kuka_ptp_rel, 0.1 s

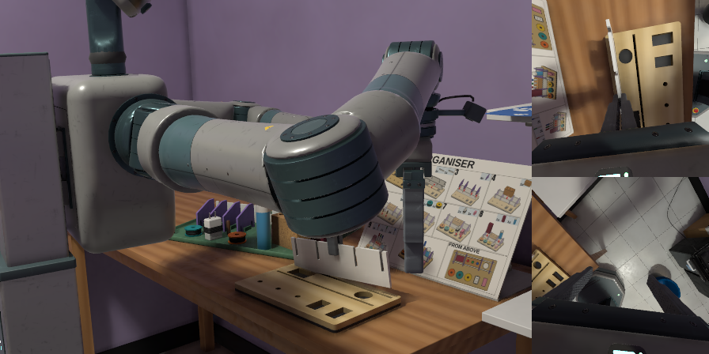R joints 79 93 -60 132 -77 103 -100, 349 -481 971, 0 0 -100, -63 -78 0, 128. L joints 83 20 -90 111 78 -85 13, 527 -11 813, 7 -9 -99, -98 -20 -5, 5. Torso joints 616. Base. Camera -253 -1192 1269, 45 87 -20, 88 -47 -4

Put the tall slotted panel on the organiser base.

L: PTP_REL {A1 0.01, A2 -0.45, A3 -0.19, A4 -0.83, A5 0.50, A6 -0.38, A7 -0.44}
L: GRIP(0.0)
